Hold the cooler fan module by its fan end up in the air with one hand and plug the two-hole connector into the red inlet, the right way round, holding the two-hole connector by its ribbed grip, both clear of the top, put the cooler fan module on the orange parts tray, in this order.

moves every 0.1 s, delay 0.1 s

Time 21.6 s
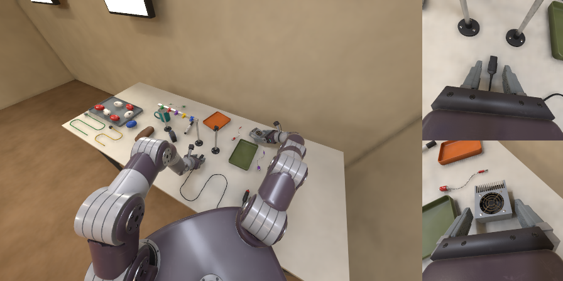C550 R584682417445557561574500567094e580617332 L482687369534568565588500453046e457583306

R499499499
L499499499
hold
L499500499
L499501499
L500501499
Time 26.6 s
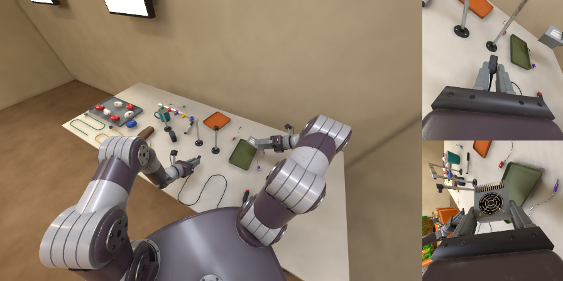C550 R564649368432562538571569516070e571567309 L480667352557546568582465455019e447572299

R475493476485506511500 L497496486501499490500
R473494478484506512500 L497497486501499491500
R472494480484506512500 L497497486501500491500
R471493482485506511500 L498496485501500491500
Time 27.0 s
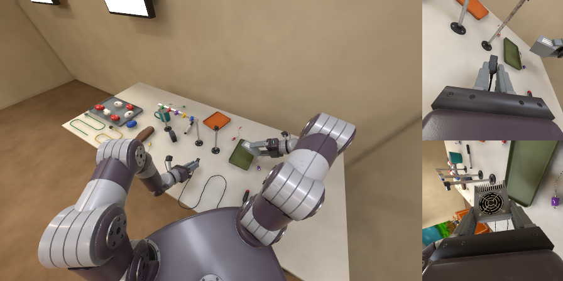C550 R554647359426559532560580492070e568562306 L479665347562537569577454456019e443575299

R469493485485507511500e488496495 L497496485501500490500e496505501
R468493487485507511500 L497496485501500490500e491511504
R467493489485507511500 L496497486501500490500e490512503
R466493491485507511500 L497497486501499491500
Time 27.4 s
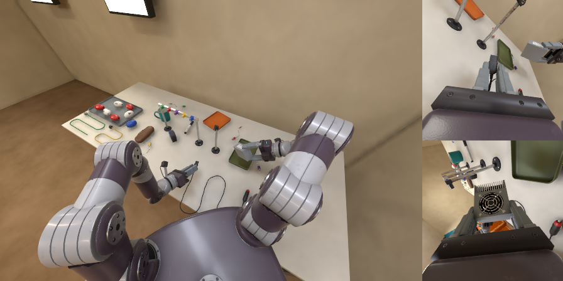C550 R542645353420553528545584469070e563560305 L478663341566528570571445456019e440578300

R464494493485506511500 L497497486501499491500
R464493495485506511500 L497496486501500491500
R463493497485507511500 L497496486501500491500
R462493499485507511500 L497496485501500491500
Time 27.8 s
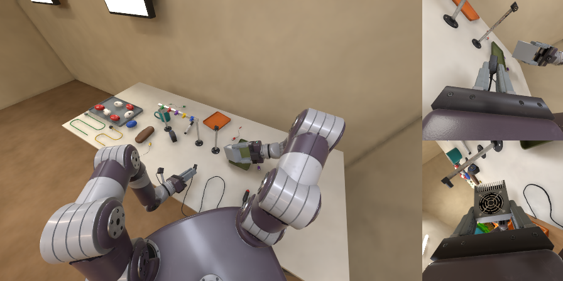C550 R527643350415546525528580447070e558558306 L477662335568519571563436456020e436583300

R461493500485507511500 L496496485501499490500
R461493501485507511500 L497496486501499490500
R460494502486508511500 L498495490501500491500
R460494503486508511500 L498493495501500492500
